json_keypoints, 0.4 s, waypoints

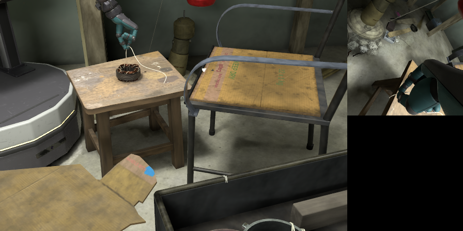R 377 382 402, 9 -25 -96, 48 86 -18, 0, tips 19 43 120, 21 54 120, 5 29 74, -8 26 70, -17 29 63. Camera 1339 -636 939, -50 69 -53, 81 58 -1
{"arm": {"points": [366.2, 412.2, 518.2, 371.8, 373.8, 404.2, 381.3, 391.0, 400.6], "thumb": [18.5, 43.4, 120.4], "index": [21.0, 54.1, 120.2], "middle": [5.3, 28.8, 74.3], "ring": [-8.0, 26.3, 70.1], "little": [-17.1, 29.1, 62.8]}}

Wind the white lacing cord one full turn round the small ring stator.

{"arm": {"points": [366.0, 411.8, 537.4, 371.4, 373.2, 423.4, 380.9, 390.5, 419.8], "thumb": [19.6, 50.8, 117.3], "index": [20.8, 45.4, 116.6], "middle": [5.4, 28.5, 75.0], "ring": [-8.4, 26.2, 68.3], "little": [-16.2, 29.4, 63.7]}}
